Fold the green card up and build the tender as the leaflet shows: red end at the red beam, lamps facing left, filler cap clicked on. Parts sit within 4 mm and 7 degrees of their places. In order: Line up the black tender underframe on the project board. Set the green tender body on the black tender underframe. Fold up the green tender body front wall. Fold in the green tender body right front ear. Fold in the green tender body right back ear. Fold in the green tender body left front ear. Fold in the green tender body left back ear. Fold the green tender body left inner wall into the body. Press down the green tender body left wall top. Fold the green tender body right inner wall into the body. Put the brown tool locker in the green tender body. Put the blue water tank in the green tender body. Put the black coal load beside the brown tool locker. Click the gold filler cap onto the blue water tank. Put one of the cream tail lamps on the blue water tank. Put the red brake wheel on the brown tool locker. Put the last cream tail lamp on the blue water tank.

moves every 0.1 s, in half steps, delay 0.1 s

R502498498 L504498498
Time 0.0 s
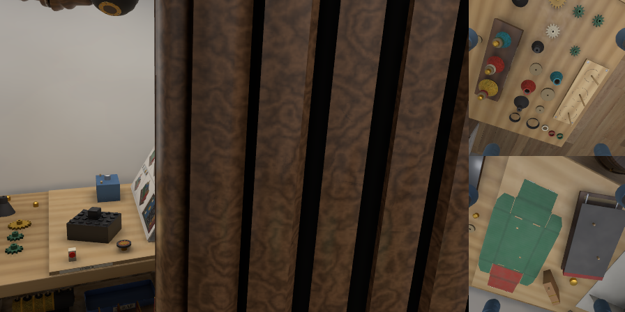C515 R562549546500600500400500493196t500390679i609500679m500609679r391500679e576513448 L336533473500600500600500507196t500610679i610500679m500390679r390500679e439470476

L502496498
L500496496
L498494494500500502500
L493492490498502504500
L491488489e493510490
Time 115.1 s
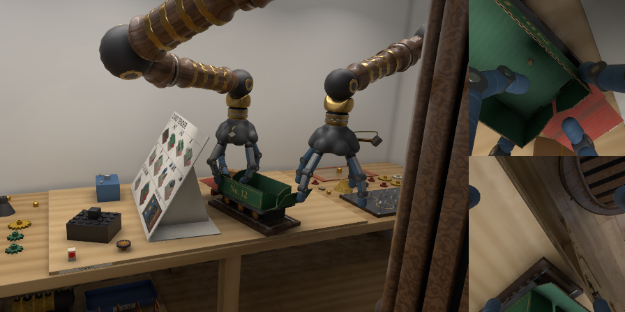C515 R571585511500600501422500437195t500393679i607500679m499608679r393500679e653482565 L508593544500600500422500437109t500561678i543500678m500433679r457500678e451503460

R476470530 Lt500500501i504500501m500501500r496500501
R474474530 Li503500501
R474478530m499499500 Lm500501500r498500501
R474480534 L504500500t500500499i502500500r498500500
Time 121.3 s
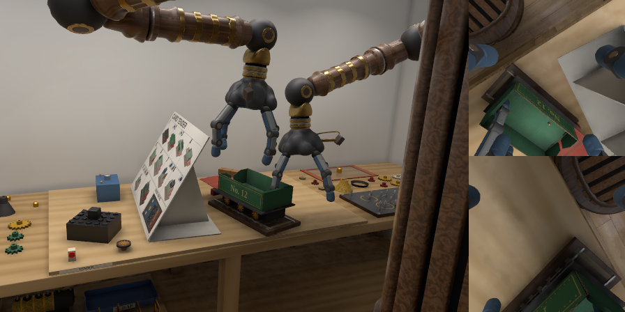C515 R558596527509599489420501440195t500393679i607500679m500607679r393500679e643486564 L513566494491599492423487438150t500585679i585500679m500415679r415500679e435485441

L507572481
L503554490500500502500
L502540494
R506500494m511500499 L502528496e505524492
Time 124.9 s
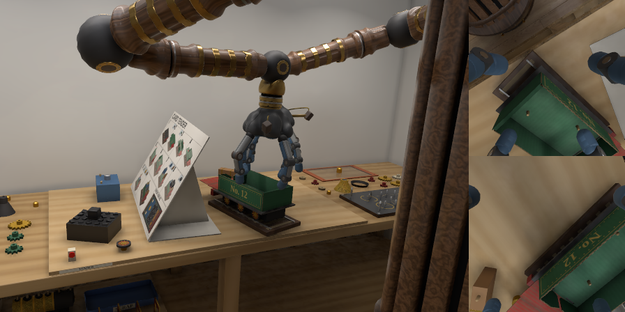C515 R534583556506600492422500437195t500393679i607500679m500607679r393500679e627478564 L530579506497600496422495437131t500577679i573500679m500427679r426500679e446501453

R435514579506500506500e438520480 L534506530506500496500
R435520579508500505500e434524477 L519504515504500496500
R437524579508500505500e428522473
R437524577508500505500e425526465 L502498498502500500500
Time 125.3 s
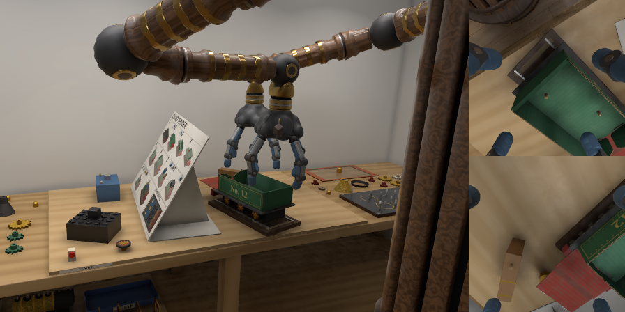C515 R520586574504600496422500437195t500393679i607500679m500607679r393500679e612481560 L536581512500600499422499437140t500580679i580500679m500421679r420500679e449503456

R441522572508500505500e421526460 L502498498
R454520557506500506500e429522461
R469514542506500506500
R485506521
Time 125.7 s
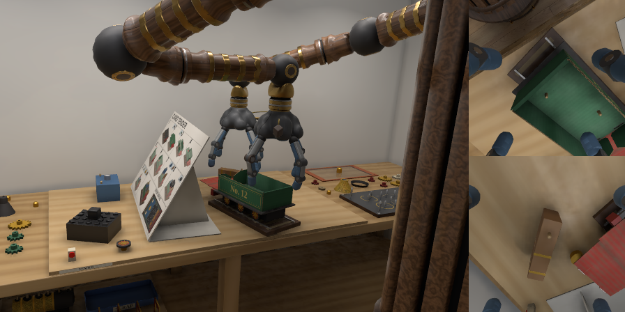C515 R507591590501600499422500437195t500393679i607500679m500607679r393500679e598486552 L535581512500600500422500437140t500580679i580500679m500421679r420500679e449503456

R498500506
hold
hold
hold
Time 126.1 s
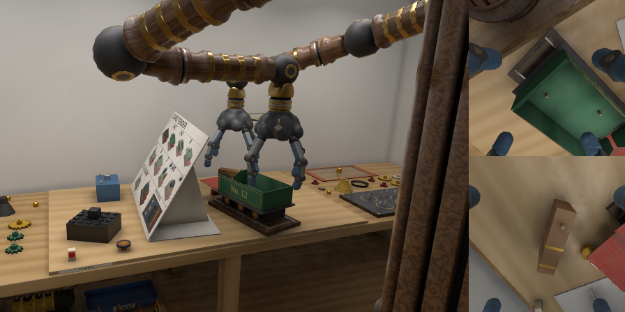C515 R506592591500600500422500437195t500393679i607500679m500607679r393500679e598486552 L536581512500600500422500437140t500580679i580500679m500421679r420500679e449503456

hold
R504520496 L502512498
R506544494 L502526498
R505562492 L502532498
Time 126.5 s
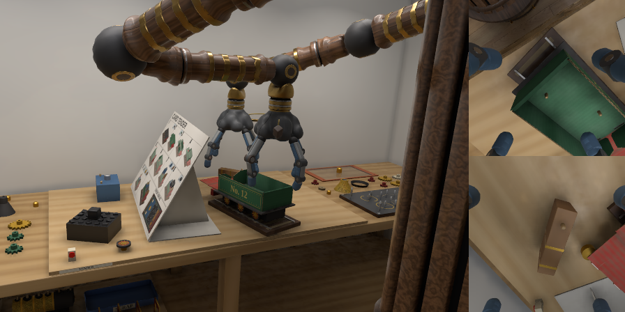C515 R506595591500600500422500437195t500393679i607500679m500607679r393500679e596489550 L536583512500600500422500437140t500580679i580500679m500421679r420500679e449504455

R508566493 L502534498
R509558489 L504534498
R511540489 L502528498
R511510489 L504516498
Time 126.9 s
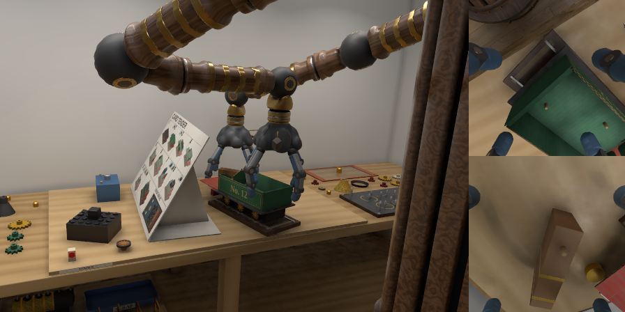C515 R507609589500600500422500437195t500393679i607500679m500607679r393500679e594497546 L535591511500600500422500437140t500580679i580500679m500421679r420500679e450508454

R511482489500500500500e505486510
R511470491
R509466491
R507468489
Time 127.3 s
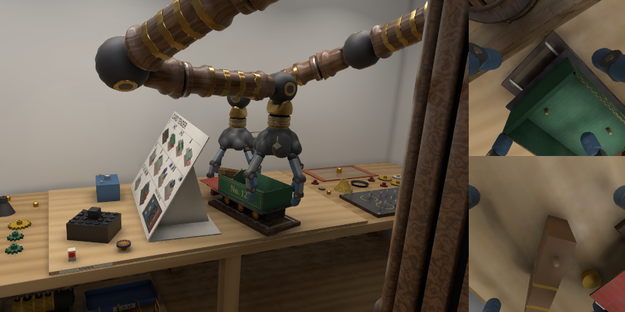C515 R509606587500600500422500437195t500393679i607500679m500607679r393500679e599493550 L536592511500600500422500437140t500580679i580500679m500421679r420500679e450508454

R507466491
R509464489
R513460489 Lt500496500i498500500m500502500r502500500
R513458485 Lt500491500i492500500m500508500r507500500
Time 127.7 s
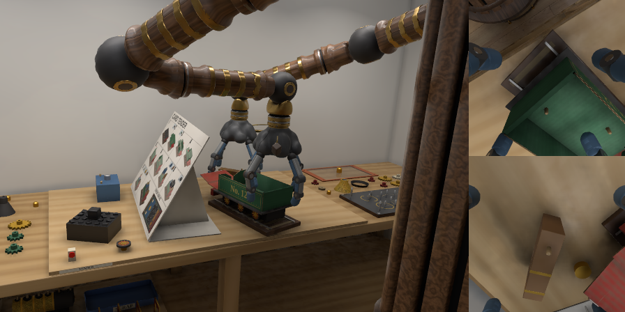C515 R510598586500600500422500437195t500393679i607500679m498607679r393500679e603488554 L535592512500600500422500437140t500580679i580500679m500421679r420500679e450508454

R517458483m502500500 Lt500488500i489500500m500511500r511500500
R519460479m503500500e517474515 Lt500490500i489500500m500511500r511500500
R521460478 Lt500496500i495500500m500505500r505500500
R522464474 Lt500496499i493500499m500507499r507500499
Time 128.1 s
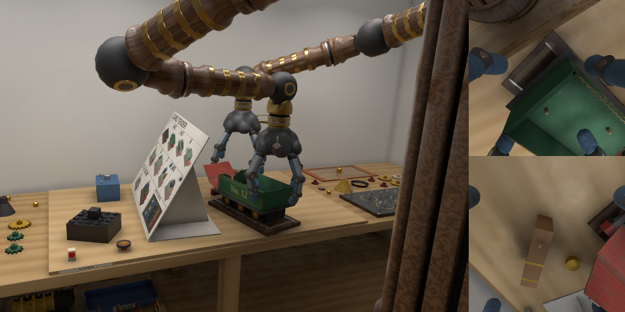C515 R513589582500600501422500438195t500393679i607500679m499607679r393500679e610482559 L536592512500600500422500437117t500568679i569500679m500431679r431500679e450508454

R524466472 Lt500491499i485500498m500515498r515500498
R526468468m503500501 Lt500485498i477500496m500524496r523500496
R530472466 Lt500487497i480500496m500524495r519500496
R530476466e525484510 Lt500488498i490500498m500518497r509500498
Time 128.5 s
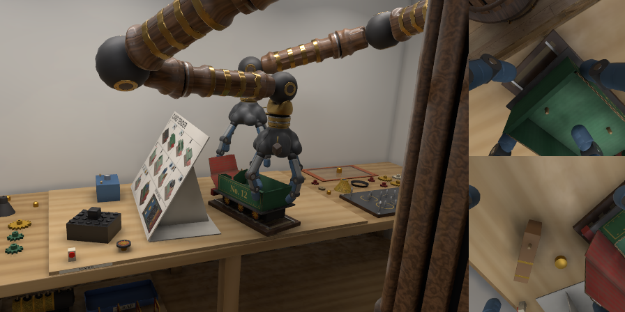C515 R518582576500600500422500437196t500393679i607500679m501608679r393500679e618478562 L536592512500600500422500437107t500562679i552500677m500436679r448500677e450508454

R530480466m501499500e521486509 Lt500494499i505500502m500511499r495500502
R531486464e523490508 Lt500495500i510500503m500508499r490500503
R531490462 Lt500496500i510500503m500507500r490500503
R531496462500500500500m499500500 L500498498t500497500i507500501m500507499r493500501
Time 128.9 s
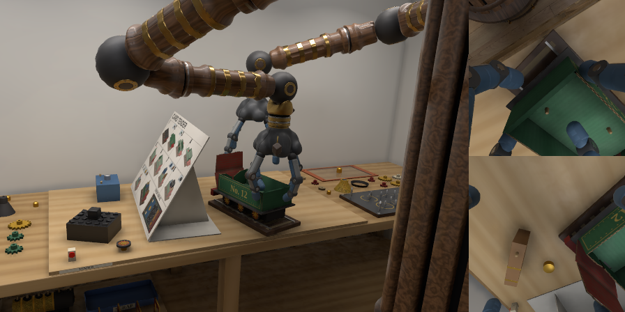C515 R525579567500600501422500437195t500393679i607500679m502607679r393500679e625475564 L536592512500600500422500437108t500562679i554500678m500435679r445500678e450508454

R531500464502500502500 Lm500506500
R530508466 Lt500498500i503500500r497500500
R528514466504498502500 Lm500505500
R526524470504498504500e516510501 Lt500499500i499500500m500502500r501500500
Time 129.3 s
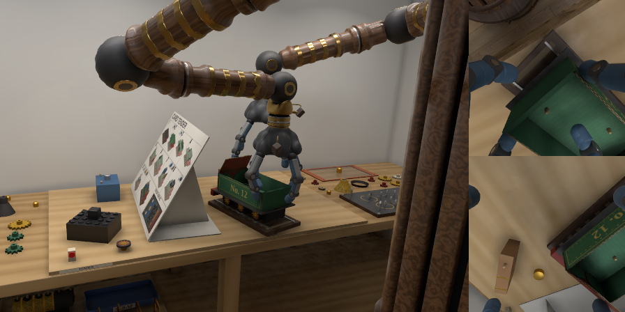C515 R530580561498600502422500438196t500393679i607500679m498608679r393500679e631475565 L536592512500600500422500437109t500563679i558500678m500434679r441500678e450508454

R522530474504498506500m503499500e512514499 Lt500501500i499500500m500499500r501500500
R515534481506498506500e508520497 Li501500500r499500500
R509536489506500506500e506520498 Lt500502500m500498500
R504534498506500504500e498522496 Lt500503500i503500500m500498500r497500500
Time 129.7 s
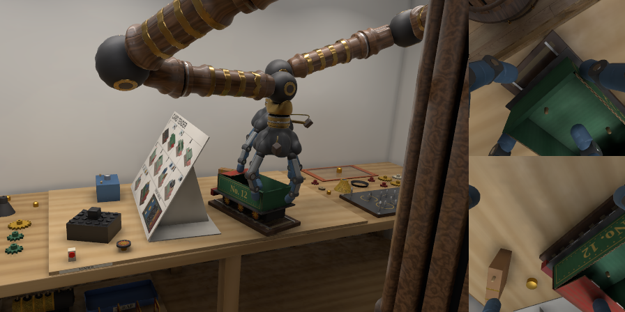C515 R534587556494600507422500437195t500393679i607500679m500607679r393500679e634478565 L536592511500600500422500437111t500564679i558500678m500433679r441500678e450508454

R498532504506500504500e494522494 Lm500497500
R491528509506500504500m501499500 Lt500501500i503500500m500498500r497500500
R489524515506500504500 Li505500501m500501500r495500501
R487516517 Lm500503500
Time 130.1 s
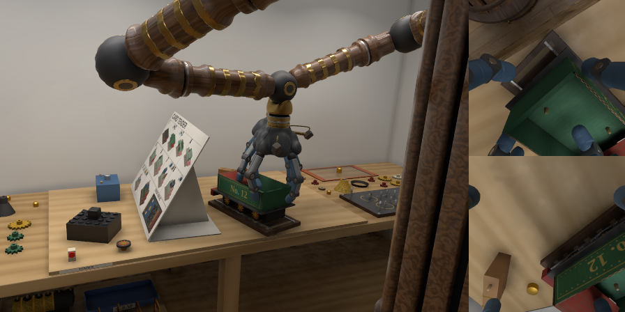C515 R532593558491599511422500437196t500393679i607500679m502608679r393500679e633482564 L535592512500600500422500437116t500566679i561500678m500431679r438500678e450508454

R487510517m499499500 Li504500500r497500500
R489504515502500500500m497499501
R491500513 Lm500502499
R491500513m495498501
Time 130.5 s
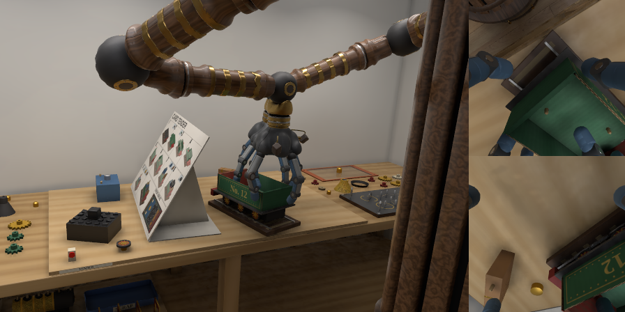C515 R530596561490599511423500436196t500393679i607500679m506608678r393500679e631483564 L536592511500600500422500437114t500566679i565500679m500433679r435500679e450508454

R491500513 Lm500503499
R493500511m493498501
Rm490498501
Rm488497502
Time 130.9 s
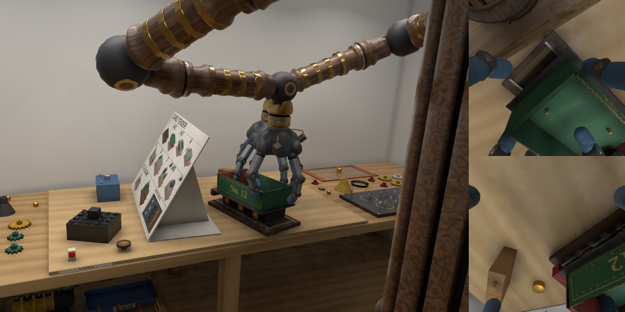C515 R528596563490599511424499435196t500393679i607500679m510608678r393500679e631484564 L536592512500600500422500437113t500566679i566500679m500433679r434500679e450508454

Rm486497502 Lm500503500
Rm485497502
Rm484497501
Rm483497501
Rm482497501 Lm500503500
Rm481497501
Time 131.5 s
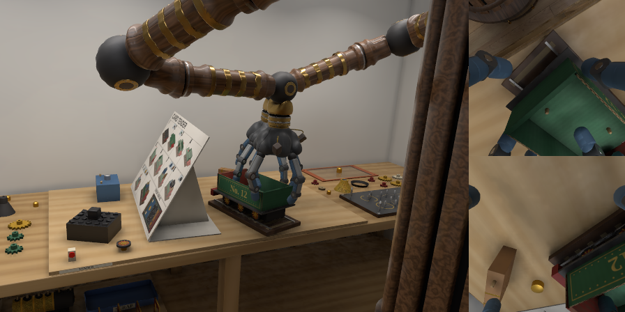C515 R529596562489599510425499434195t500393679i607500679m508608678r393500679e631484564 L536592511500600500422500437113t500566679i566500679m500433679r434500679e450508454

Rm481497501 Lm500504500
Rm480497501
Rm479497500
Rm478497500 Lt500497500i498500500m500502500r502500500
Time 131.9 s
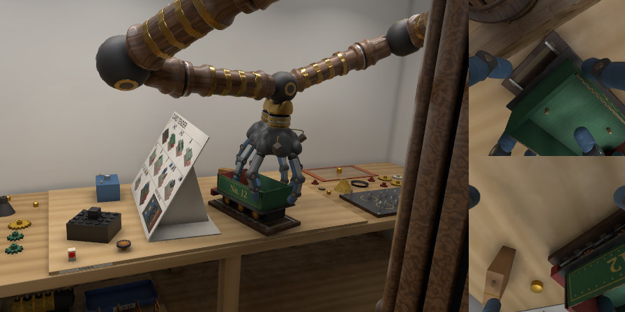C515 R529596562489599510425499433195t500393679i607500679m506607679r393500679e631484564 L536592512500600500422500437113t500566679i566500679m500434679r434500679e450508454

Rm477497500 Lt500495499i494500499m500507499r506500499
Rm477497500 Lt500490498i485500498m500515497r515500498
Rm476497499 Lt500486497i479500496m500524495r521500496
Lt500501501i504500501m500503500r496500501
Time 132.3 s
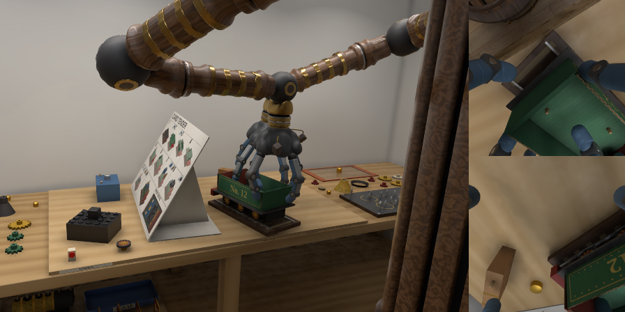C515 R529596562490599510425499433195t500393679i607500679m500607679r393500679e631484564 L536592512500600500422500437107t500562678i553500677m500435679r447500677e450508454

Lt500502501
Lt500502501
R495496510m485497500 Lm500504500
R493496513 L502500496m500505500
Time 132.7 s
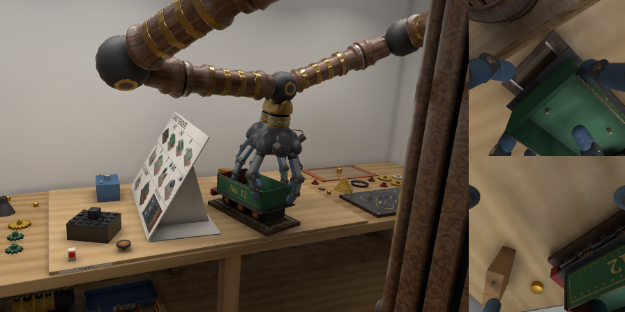C515 R529596562490599511425500434195t500393679i607500679m496607678r393500679e630484564 L536592512500600500422500437110t500564679i563500679m500434679r437500679e450508454

R491496513m486497500 L502500496t500499500
R493496513 L504500494m502505499
R495498510m487497500 L504500494m502505499
Rm488498500 L506500494t500499499m503506499
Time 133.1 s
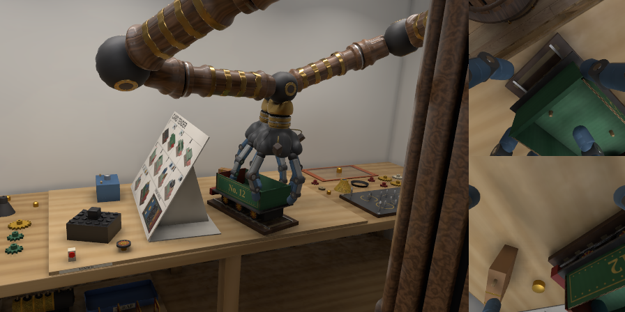C515 R528596564490599511425500434195t500393679i607500679m496607679r393500679e630484563 L536592511500600500422500437109t500564679i563500679m498435679r437500679e450508454

Rm489497501
Rm490498501
hold
Rm491497500 Li498500500m502504500r502500500
Rm492497500 Lt500496499i495500499m501506499r505500499
R500496504m493497500 L500498500t500498500i498500500m501503500r502500500
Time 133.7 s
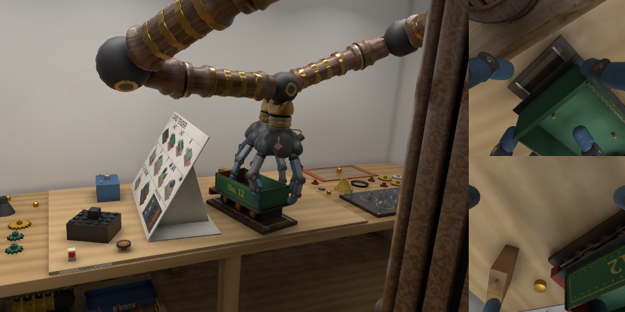C515 R527596564490599511424500435195t500393679i607500679m496607679r393500679e630484563 L536592511500600500422500437109t500565679i562500679m499436679r438500679e450509454

R502496502 L496498504t500501500i502500500m500499500r498500500
R502498500m494497500 Li504500500r496500500
Rm495497500 Lt500501500
Rm496498500 Li502500500r498500500
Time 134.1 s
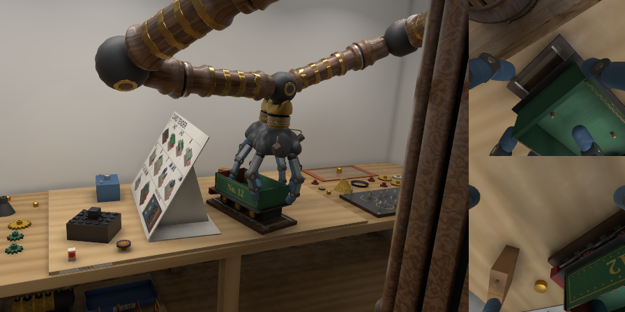C515 R528596563490599512423500436195t500393679i607500679m496607679r393500679e630484563 L535592511500600500422500437112t500566679i564500678m499435679r436500678e450508454

Rm497498501
Rm498498501
Rm498498501 Lt500499500
Rm499498501
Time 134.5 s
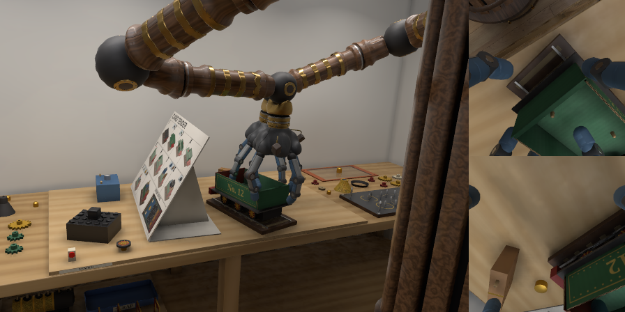C515 R528596564490599512423500436195t500393679i607500679m497607679r393500679e630484563 L535592511500600500422500437112t500566679i564500678m499435679r436500678e450508454

hold
Rm499498501
Rm499498501
hold
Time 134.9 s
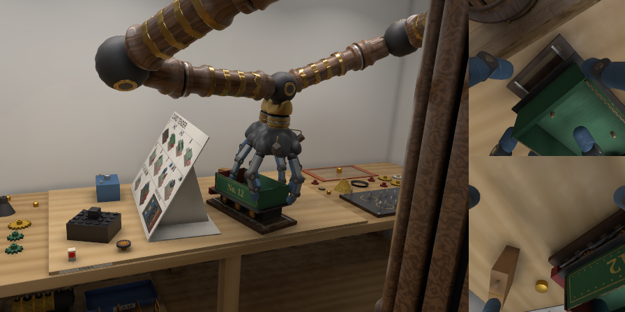C515 R528596564490599512423500436195t500393679i607500679m499607679r393500679e630484563 L535592511500600500422500437112t500566679i564500678m499435679r436500678e450508454

Rm499498500
Rm499498500
Rm499498500
Rm499498501
R502498500m499498501 L504498500
hold
R502498500
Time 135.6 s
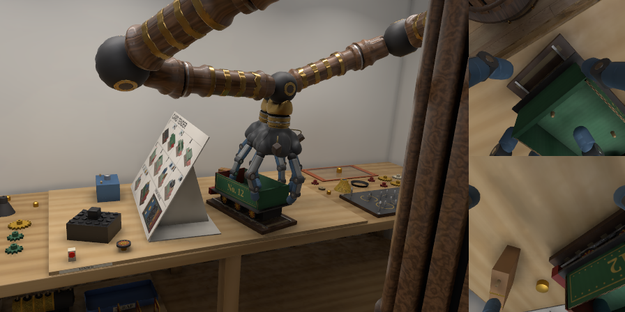C515 R527596564490599512423500437195t500393679i607500679m500607679r393500679e630484563 L536592512500600500422500437112t500566679i564500678m499435679r436500678e450508454

Lt500503500i504500500m500496500r496500500
Rm499497501 Lt500510500i511500500m501490500r489500500
Lt500518500i516500501m501485500r484500501
Lt500516500i517500500m501484500r483500500
hold
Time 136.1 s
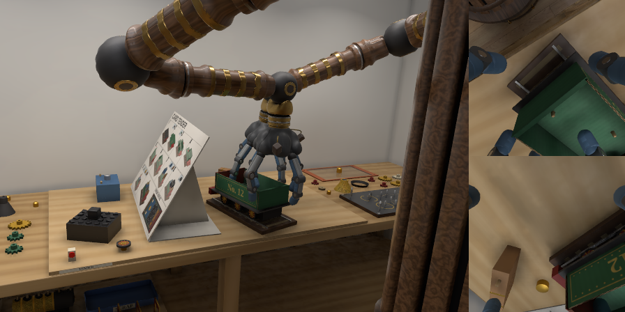C515 R527596564490599512423500437195t500393679i607500679m500607679r393500679e630484563 L536592512500600500422500437141t500582679i579500679m500421679r421500679e450508454

Lt500503500
hold
hold
Rm499498500
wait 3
L502494498
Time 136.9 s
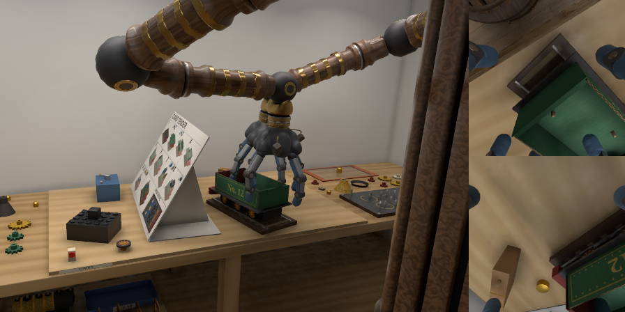C515 R528596564490599512423500437195t500393679i607500679m500607679r393500679e630484563 L536592512500600500422500437150t500585679i584500679m500416679r416500679e450508454

L502474498e494484506
Rm498499501 L500458498500498500500e490478507
L497454492500492500500
L493460484500484500500
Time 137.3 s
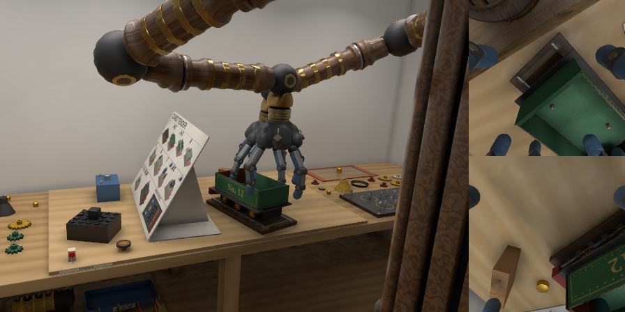C515 R528596564490599512423500437195t500393679i607500679m500607679r393500679e630484563 L535584511500600500424500435150t500585679i584500679m500416679r416500679e449505454

L488470477500476500500
L486480473500470500500
L482488475500466500500
L478492479498464500500
